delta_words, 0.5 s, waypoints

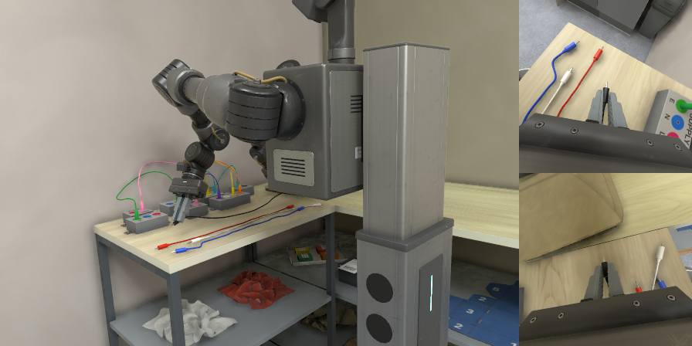R 96 326 1425, 44 80 41, 68 0 -74, 10. L -258 326 1111, -29 81 -50, -87 0 50, 10. Base. Camera 380, -1 18 98, 100 5 0

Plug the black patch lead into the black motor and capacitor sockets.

R left 29 up 134 away 7 tipnear 24 cw 10 tipleft 20 close 10 L right 54 up 133 away 74 tipaway 23 ccw 8 tipright 18 close 10 B500500500
